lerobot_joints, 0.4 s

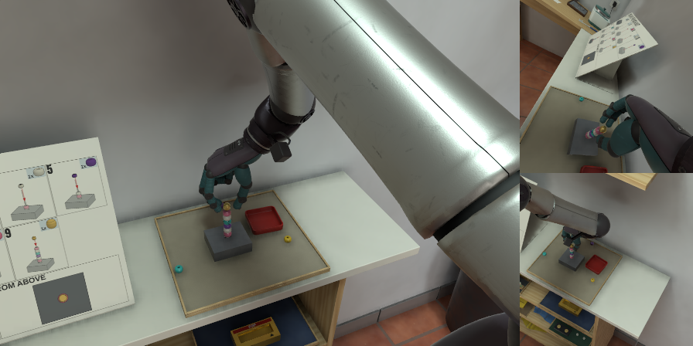R joints -2 67 -32 78 -97 -64 53, 617 -63 119, 0 0 -100, 51 86 0, 21, tips 15 29 124, 24 65 125, 6 65 125, -10 40 65, -21 39 60. Torso joints 809. Camera 70 244 630, 67 -47 -57, -56 -83 2
{"j1.pos": -1.6, "j2.pos": 66.7, "j3.pos": -32.3, "j4.pos": 77.5, "j5.pos": -97.4, "j6.pos": -64.0, "j7.pos": 53.5, "grip.pos": 22, "thumb_x.pos": 15.3, "thumb_y.pos": 28.7, "thumb_z.pos": 124.3, "index_x.pos": 23.5, "index_y.pos": 64.6, "index_z.pos": 125.3, "middle_x.pos": 6.2, "middle_y.pos": 64.8, "middle_z.pos": 125.1, "ring_x.pos": -9.7, "ring_y.pos": 40.3, "ring_z.pos": 65.0, "little_x.pos": -21.4, "little_y.pos": 39.1, "little_z.pos": 59.5, "t1.pos": 809.2}

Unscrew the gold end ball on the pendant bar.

{"j1.pos": -12.6, "j2.pos": 58.3, "j3.pos": -30.1, "j4.pos": 98.4, "j5.pos": -61.0, "j6.pos": -27.2, "j7.pos": 69.2, "grip.pos": 22, "thumb_x.pos": 15.3, "thumb_y.pos": 28.3, "thumb_z.pos": 124.2, "index_x.pos": 23.6, "index_y.pos": 64.6, "index_z.pos": 125.3, "middle_x.pos": 6.4, "middle_y.pos": 65.4, "middle_z.pos": 125.1, "ring_x.pos": -9.7, "ring_y.pos": 40.3, "ring_z.pos": 65.2, "little_x.pos": -20.7, "little_y.pos": 38.9, "little_z.pos": 59.3, "t1.pos": 809.2}
